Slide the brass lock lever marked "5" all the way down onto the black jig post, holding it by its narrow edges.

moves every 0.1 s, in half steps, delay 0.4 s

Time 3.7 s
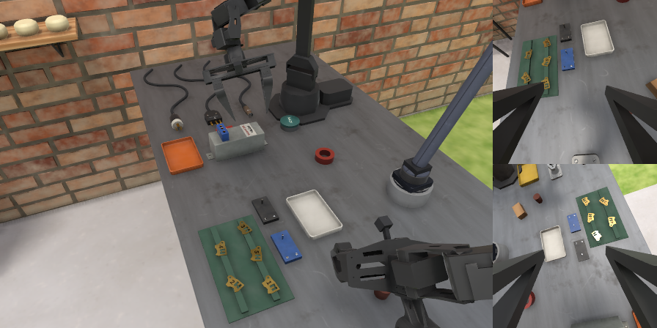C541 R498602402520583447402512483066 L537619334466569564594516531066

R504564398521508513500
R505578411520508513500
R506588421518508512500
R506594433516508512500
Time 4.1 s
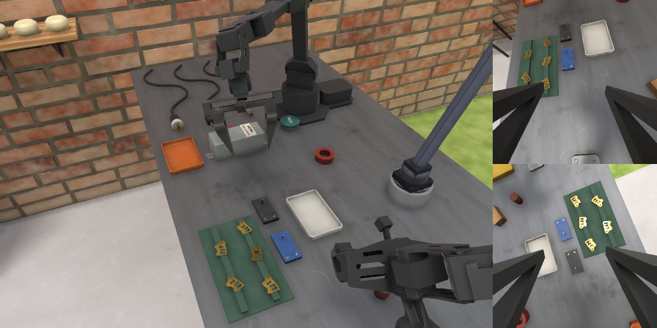C541 R498611383511590459401508490066 L537619334466569564594516531066

R505596446514506511500
R505596462510504509500
R505594479
R507578487499500504500
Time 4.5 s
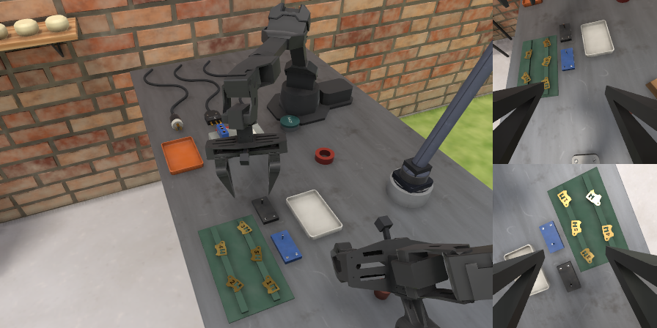C541 R499627370504596472400503496066 L537619334466569564594516531066

R506564493498500501500
R507542496
hold
hold
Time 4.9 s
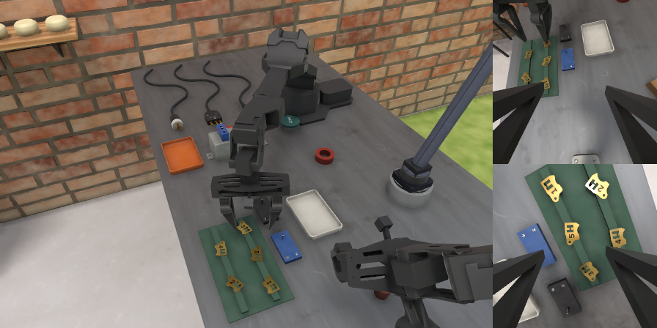C541 R499645365500598479400500498066 L537619334466569564594516531066

hold
hold
hold
hold
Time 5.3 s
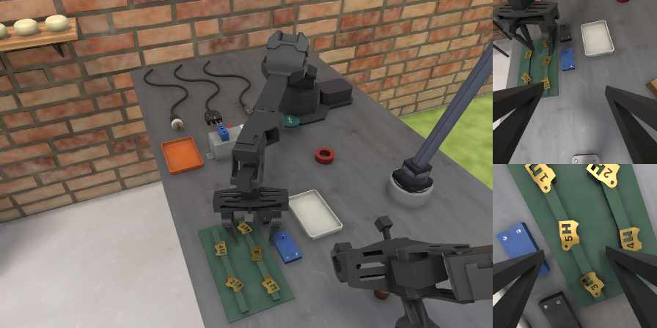C541 R499653365500598480400499499066 L537619334466569564594516531066

hold
R511492480495500505471
R514498468492500508500
R517502463490500508500
R516500467
R513500479493500504500
R507502489495500503500
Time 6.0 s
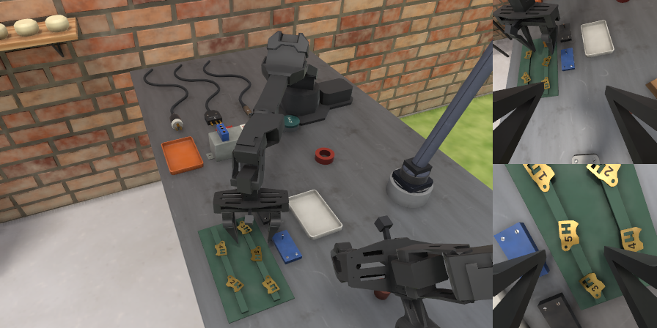C541 R499655365499598480400499499058 L537619334466569564594516531066

R504496493498500501500
R505494497
hold
hold
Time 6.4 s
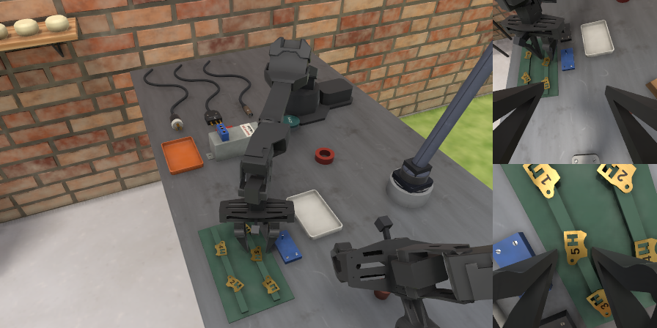C541 R501658362496598478400496499037 L537619334466569564594516531066

hold
hold
hold
R504484493496500501463
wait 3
